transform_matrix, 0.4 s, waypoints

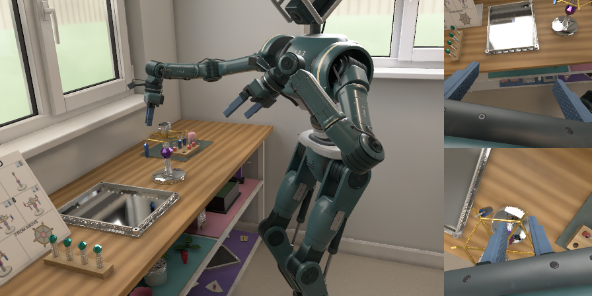R 590 -291 230, 22 0 -97, -2 -100 0, 32. L 388 194 356, 59 -44 -68, -76 -60 -27, 110. Base. Camera 792 1293 660, -29 -90 -33, -95 31 -3
right matrix: 0.974 -0.023 0.223 0.590 -0.024 -1.000 0.000 -0.291 0.223 -0.005 -0.975 0.230; gripper: 0.032
left matrix: 0.289 -0.756 0.588 0.388 -0.674 -0.597 -0.435 0.194 0.679 -0.270 -0.682 0.356; gripper: 0.110
base: 0.000 0.000 0.000

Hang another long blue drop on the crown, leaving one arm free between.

right matrix: 0.855 -0.435 0.284 0.499 -0.414 -0.901 -0.133 -0.426 0.313 -0.004 -0.950 0.202; gripper: 0.027
